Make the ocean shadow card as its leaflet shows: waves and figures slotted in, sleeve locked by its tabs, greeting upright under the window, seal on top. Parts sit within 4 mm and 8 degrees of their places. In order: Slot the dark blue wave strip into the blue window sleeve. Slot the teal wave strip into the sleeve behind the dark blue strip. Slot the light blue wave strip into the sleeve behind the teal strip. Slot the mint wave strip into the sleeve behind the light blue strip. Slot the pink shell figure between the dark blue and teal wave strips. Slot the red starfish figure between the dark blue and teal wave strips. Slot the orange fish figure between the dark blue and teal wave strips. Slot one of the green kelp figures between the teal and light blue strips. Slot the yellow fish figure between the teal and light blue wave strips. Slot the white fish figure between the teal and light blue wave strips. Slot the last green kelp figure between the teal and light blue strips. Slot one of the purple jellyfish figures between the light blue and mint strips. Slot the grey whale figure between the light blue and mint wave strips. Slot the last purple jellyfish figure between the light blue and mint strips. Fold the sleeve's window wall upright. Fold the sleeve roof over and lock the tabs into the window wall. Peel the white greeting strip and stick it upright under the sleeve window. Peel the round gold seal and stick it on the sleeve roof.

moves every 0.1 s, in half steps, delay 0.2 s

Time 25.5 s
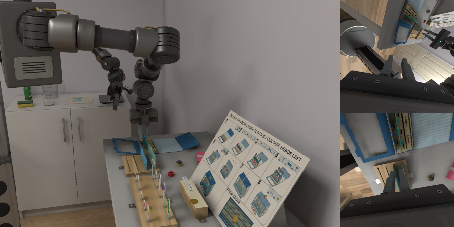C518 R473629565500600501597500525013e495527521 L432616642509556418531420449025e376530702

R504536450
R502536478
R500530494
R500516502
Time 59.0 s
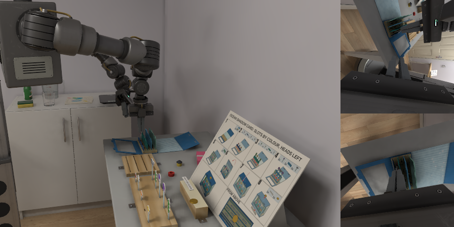C518 R466635608500600500596500526002e477539555 L446625636516556419461428443009e386538696

L525518490505516467500
L525516490505516467500
L523516490505516467500e511524485
L523516490505518467500e511524483
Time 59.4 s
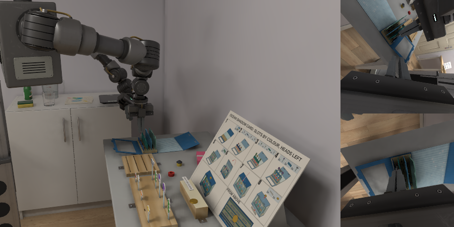C518 R466635608500600500596500526002e477539555 L451629634518554418439441447009e391541692

L523516490505518467500
L525514490505518467500
L525516488505518467500
L523516490505516467500
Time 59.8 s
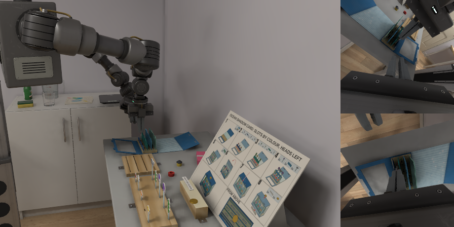C518 R466635608500600500596500526002e477539555 L456632632520553418421460454009e393546689

L525516488505516465500
L525518486503518468500
L525520482504518470500
L525526466504512476500
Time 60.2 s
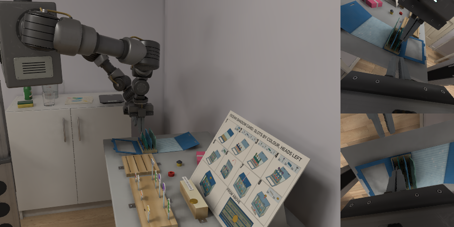C518 R466635608500600500596500526002e477539555 L461635630523551417408482464009e397550684

L522532450503506484500
L516528453
L511520467
L505510484500500500500
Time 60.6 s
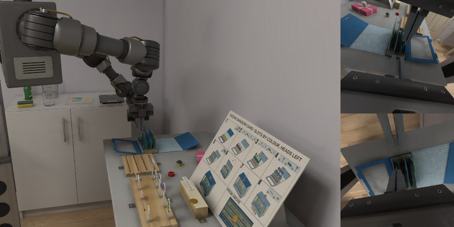C518 R466635608500600500596500526002e477539555 L466641623523549416404499473009e401557676

hold
hold
hold
hold
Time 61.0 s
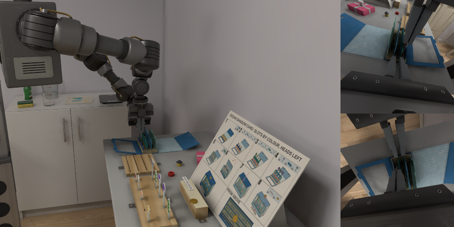C518 R466635608500600500596500526002e477539555 L468644619523548416404500474009e403560672

L504500496
L506502494
L505502490
L503500492
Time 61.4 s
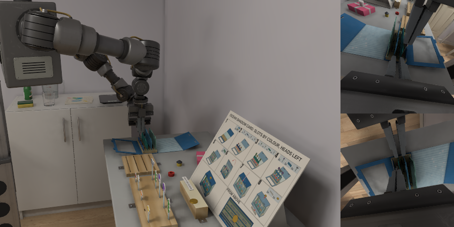C518 R466635608500600500596500526002e477539555 L468644618523548416404500473009e403560672

L503500492
L502500494
L502500496
L500498496
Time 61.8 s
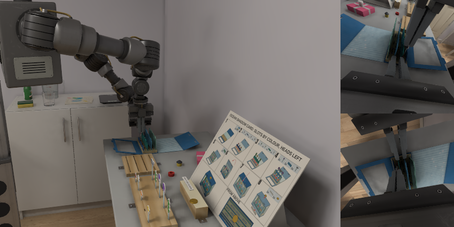C518 R466635608500600500596500526002e477539555 L469644617523548416404500474009e404560671

hold
L500500498
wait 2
L500500502
L498500506
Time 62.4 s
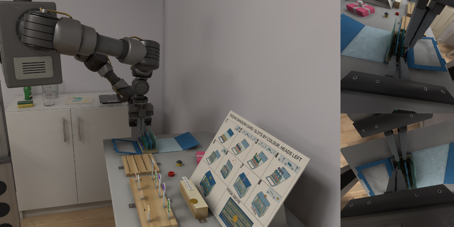C518 R466635608500600500596500526002e477539555 L469644616523548416404500473009e404560671

L497500512
L495500516
L495500516
L495498514
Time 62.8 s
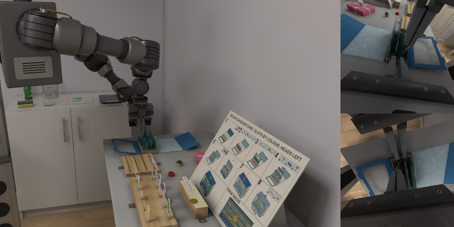C518 R466635608500600500596500526002e477539555 L468644618523548416404500473009e404560671

hold
hold
hold
hold
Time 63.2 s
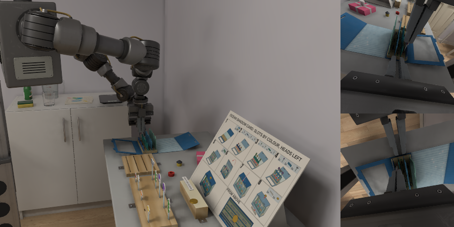C518 R466635608500600500596500526002e477539555 L468644620523548416404500473009e403560672

L500500500
R500502498
R500504496
R500506496
R500506498
R500508500
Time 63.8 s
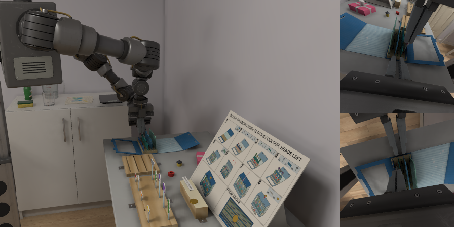C518 R466636608500600500596500526002e477539555 L468644620523548416404500473009e403560672

R500508500
R500510500
R500510500
R500510500
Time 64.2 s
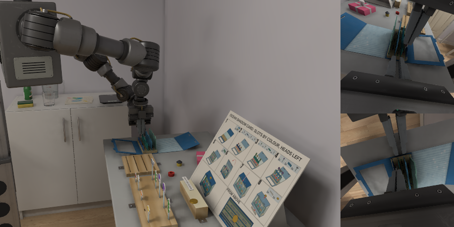C518 R466637608500600500596500526002e477540555 L468644620523548416404500473009e403560672

R500508498
hold
hold
R500500500
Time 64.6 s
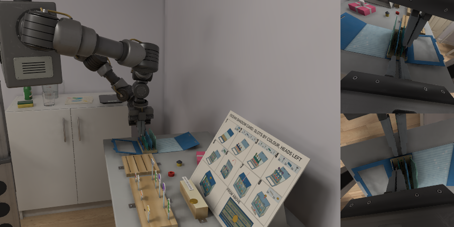C518 R466639608500600500596500526002e476542555 L468644620523548416404500473009e403560672

hold
hold
hold
R500500500500500500511 L493488519500500500515
R500496500 L487478537500500502500
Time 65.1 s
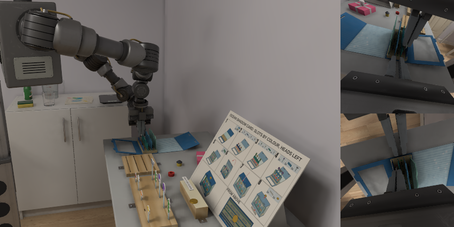C518 R466639608500600500596500526002e476542555 L468644620523548416404500473009e403560672

R500482498 L480468552499494510500
R500464494 L472466548498488520500
R498458480 L471470536496484528500
R499462462 L473480518495484533500
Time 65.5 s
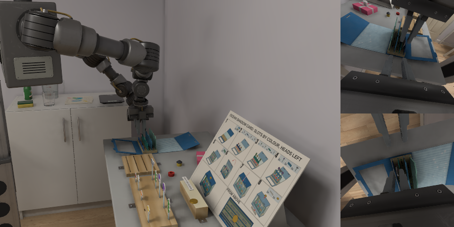C518 R466637607500600500596500526013e477541555 L465639628523549416405495471024e400556678

R501476434 L477484508495484533500
R503488409 L477484508495482533500
R504498395500500500500e545484416 L477484508495482533500
R503500391e542474418 L475484510495482533500
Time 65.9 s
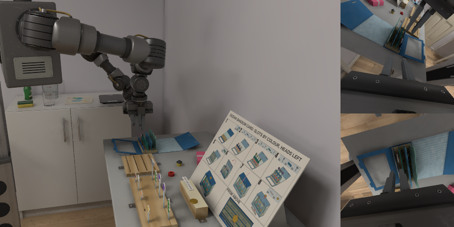C518 R466630597500600500596500526013e483537547 L459635632522551417412473460024e396549685

R503498391e535478417 L475484510495482533500
R501498392 L475484510495482533500
R503496391 L477484508495484533500
R505498387 L475484508495484533500
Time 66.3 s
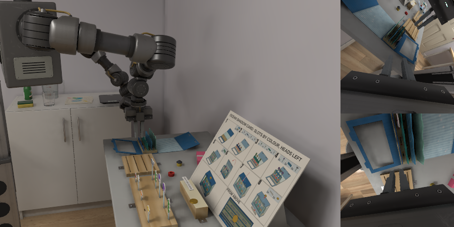C518 R467630575501600501596499526013e492533530 L454631634521553418427452451024e392545690

R505496389 L475484508495482533500
R505496391498502500500 L475484510495482533500
R505496391e504490395 L475484510495482533500
R503498391e495498386 L475484510495482533500
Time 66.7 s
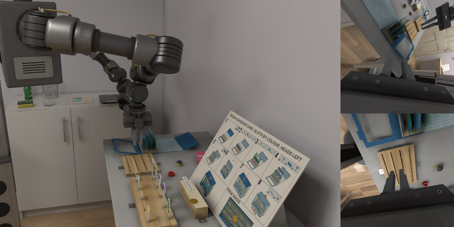C518 R468629552500600501597500526013e496533508 L449628636519555418448435445024e387542694

R505502391e486502377 L475484508495482533500
R505508391e478502375 L475482508495484533500
R506514393e471498382 L475482508495484533500
R504522401 L477484510495482533500
